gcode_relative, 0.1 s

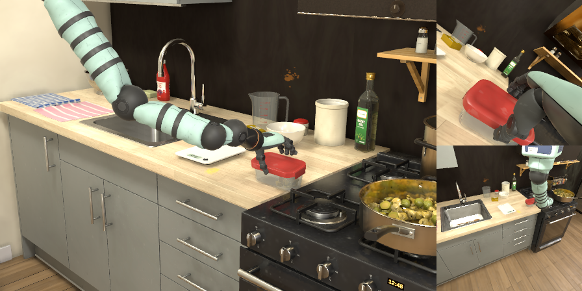R 583 203 992, 25 40 -88, 47 75 47, 79, tips 15 0 124, 25 94 126, 5 94 125, -15 95 122, -37 89 109. Base. Camera 791 -1379 1530, -23 93 -30, 97 24 0

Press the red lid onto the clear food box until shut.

G91 G1 X0.2 Y1.9 Z-0.2 A0.0 B0.0 C0.0 S78.4
